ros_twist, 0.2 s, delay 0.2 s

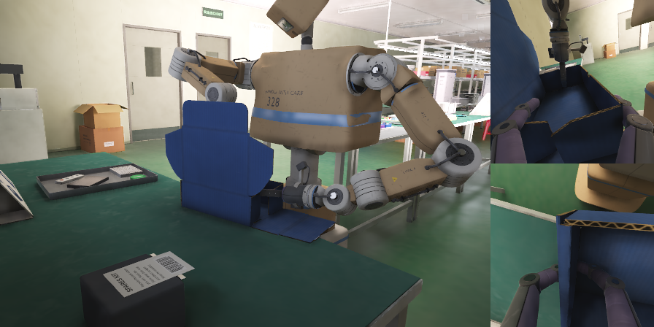R 360 -114 825, 21 -11 -97, -21 97 -15, 3, tips 0 -8 143, 0 12 143. L 290 82 864, 16 -98 -9, -97 -14 -19, 112, tips 0 69 146, 0 -60 146. Base. Camera 950 749 1159, -65 -73 -23, -75 66 1

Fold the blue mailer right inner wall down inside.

right_twist: {linear: {x: -0.057, y: -0.024, z: 0.000}, angular: {x: 0.00, y: 0.01, z: -0.38}}
right_gripper: {position: 0.000}
right_thumb: {thumb_x: 0.000, thumb_y: 0.000, thumb_z: 0.000}
right_index: {index_x: 0.000, index_y: 0.000, index_z: 0.000}
left_twist: {linear: {x: 0.023, y: -0.004, z: -0.001}, angular: {x: 0.01, y: 0.01, z: -0.37}}
left_gripper: {position: 0.097}
left_thumb: {thumb_x: 0.000, thumb_y: 0.000, thumb_z: 0.000}
left_index: {index_x: 0.000, index_y: 0.000, index_z: 0.000}
cmd_vel: {linear: {x: 0.000, y: 0.000}, angular: {z: 0.00}}
